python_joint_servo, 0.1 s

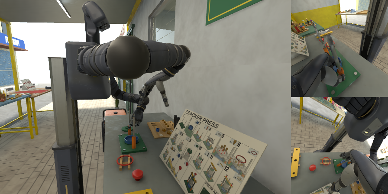R joints 84 72 -78 120 -51 98 90, 319 -265 332, 0 0 -100, -80 60 0, 96, tips 15 -13 123, 21 106 124, 4 106 125, -13 107 122, -28 103 103. L joints 21 42 -52 111 86 -82 -45, 252 116 81, -43 8 -90, 21 98 -1, 8, tips 17 -31 124, 16 -62 125, 7 -45 62, -10 -43 56, -22 -42 51. Torso joints 850. Base. Camera 162 -871 466, 20 97 -17, 98 -20 1
right.servo_j([1.473, 1.255, -1.368, 2.101, -0.895, 1.708, 1.573])
right.gripper.move(0.096)
right.move_thumb(0.015, -0.013, 0.123)
right.move_index(0.021, 0.106, 0.124)
right.move_middle(0.004, 0.106, 0.125)
right.move_ring(-0.013, 0.107, 0.122)
right.move_little(-0.028, 0.103, 0.103)
left.servo_j([0.362, 0.742, -0.916, 1.945, 1.507, -1.436, -0.780])
left.gripper.move(0.008)
left.move_thumb(0.017, -0.031, 0.124)
left.move_index(0.016, -0.062, 0.125)
left.move_middle(0.007, -0.045, 0.062)
left.move_ring(-0.010, -0.043, 0.056)
left.move_little(-0.022, -0.042, 0.051)
torso.move(0.850)
base.move(0.000, 0.000, 0.000)

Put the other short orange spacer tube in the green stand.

right.move_little(-0.028, 0.105, 0.103)
left.servo_j([0.357, 0.738, -0.921, 1.932, 1.497, -1.427, -0.794])
left.gripper.move(0.000)
left.move_thumb(0.017, -0.034, 0.123)
left.move_index(0.016, -0.059, 0.124)
left.move_middle(0.007, -0.045, 0.063)
left.move_ring(-0.010, -0.043, 0.055)
